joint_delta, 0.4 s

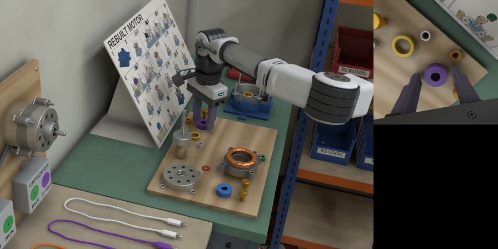R joints -54 99 92 102 81 86 86, 745 26 32, 0 0 -100, 73 -69 0, 47. Torso joints 588. Camera 635 1193 737, 11 -84 -53, -98 -18 8

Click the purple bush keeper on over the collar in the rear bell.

R500498503501503498499479
